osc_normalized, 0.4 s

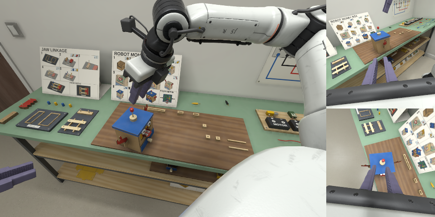R 487 -228 287, 47 10 -88, 23 -97 1, 30. L 508 110 182, 12 -91 -39, -99 -13 0, 20. Base. Head -39 40. Camera 136 -53 559, 60 -48 -64, -63 -78 0

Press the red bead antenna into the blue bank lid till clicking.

[-0.008, 0.000, -0.007, 0.004, -0.023, 0.010, 0.53, 0.000, 0.000, 0.000, 0.000, 0.000, 0.000, 0.69, 0.000, 0.000, 0.000, 0.000, 0.000]
